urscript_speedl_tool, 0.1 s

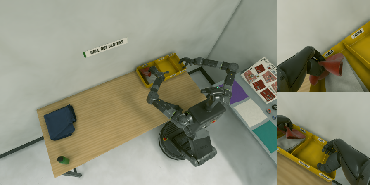R 527 1523 1153, -35 94 -3, -53 -17 83, 44, tips 15 17 124, 21 76 125, 4 76 126, -13 76 121, -27 78 109. L 217 1610 1121, -18 92 34, 42 38 -82, 6, tips 3 -38 123, 18 -55 124, 3 -62 126, -13 -59 122, -28 -55 110. Base. Camera 1736, 3 88 47, 100 -4 0

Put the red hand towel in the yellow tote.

speedl(in_tool([0.000, 0.000, 0.000, 0.00, 0.00, 0.00]), a=5) # right
rq_move(139) # right
set_thumb([0.000, 0.000, 0.000]) # right
set_index([0.000, 0.000, 0.000]) # right
set_middle([0.000, 0.000, 0.000]) # right
set_ring([0.000, 0.000, 0.000]) # right
set_little([0.000, 0.000, 0.000]) # right
speedl(in_tool([0.000, 0.069, 0.043, -0.28, 0.00, 0.00]), a=5) # left
rq_move(255) # left
set_thumb([0.000, 0.000, 0.000]) # left
set_index([0.000, 0.000, 0.000]) # left
set_middle([0.000, 0.000, 0.000]) # left
set_ring([0.000, 0.000, 0.000]) # left
set_little([0.000, 0.000, 0.000]) # left
set_base([0.000, 0.000, 0.00])
